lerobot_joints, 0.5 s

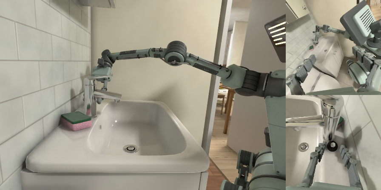R joints 118 42 111 40 87 95 -105, 546 -704 896, 58 34 -74, 49 -87 -1, 49. L joints 89 41 -26 104 -43 87 -19, 355 66 1213, -20 -90 -40, -96 26 -12, 116. Torso joints 237. Camera 928 -107 1061, -75 -63 -20, -65 76 6
{"right_j1.pos": 117.7, "right_j2.pos": 42.0, "right_j3.pos": 111.0, "right_j4.pos": 39.8, "right_j5.pos": 87.0, "right_j6.pos": 94.6, "right_j7.pos": -105.1, "right_grip.pos": 42, "left_j1.pos": 89.1, "left_j2.pos": 40.7, "left_j3.pos": -25.9, "left_j4.pos": 103.7, "left_j5.pos": -42.5, "left_j6.pos": 86.5, "left_j7.pos": -19.5, "left_grip.pos": 100, "t1.pos": 237.4}

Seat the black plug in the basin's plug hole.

{"right_j1.pos": 114.8, "right_j2.pos": 41.0, "right_j3.pos": 113.6, "right_j4.pos": 40.8, "right_j5.pos": 88.3, "right_j6.pos": 92.5, "right_j7.pos": -106.5, "right_grip.pos": 42, "left_j1.pos": 89.1, "left_j2.pos": 40.7, "left_j3.pos": -25.9, "left_j4.pos": 103.7, "left_j5.pos": -42.5, "left_j6.pos": 86.6, "left_j7.pos": -19.5, "left_grip.pos": 100, "t1.pos": 237.5}
